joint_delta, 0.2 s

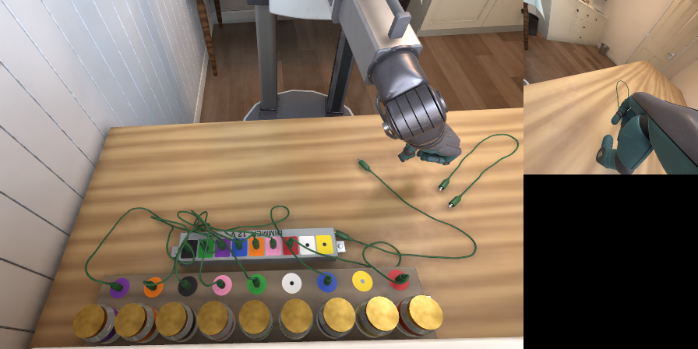R joints -15 83 169 36 -94 -99, 598 253 52, -8 -2 -100, -41 91 1, 7, tips 18 29 104, 18 66 105, 6 36 87, -9 31 78, -18 32 70. Torso joints 609. Base. Camera 1026 -17 582, -55 -11 -83, -12 99 -5

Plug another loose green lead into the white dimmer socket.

R526499525472430433501t500500500i500500500m500499500r500500500l500500501 B500500500
